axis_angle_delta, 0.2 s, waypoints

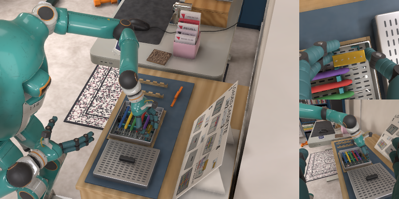R 402 -214 1046, 22 97 -7, 97 -22 -1, 126, tips 0 -75 146, 12 74 147, -12 74 147. L 572 82 806, 40 -11 -91, -20 -98 2, 41, tips 0 31 146, 12 -22 146, -12 -31 147. Base. Camera 968 -1088 2110, -24 69 -68, 95 32 0

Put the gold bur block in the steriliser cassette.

right position: 0.0 0.0 0.0
left position: 0.1 0.1 -0.7; rotation: -0.30 0.34 0.89 1.1; gripper: 2.6; thumb: 0.0 -0.8 -0.2; index: 0.0 0.2 -0.1; middle: 0.0 1.2 -0.2
base: 0.0 0.0 0.0
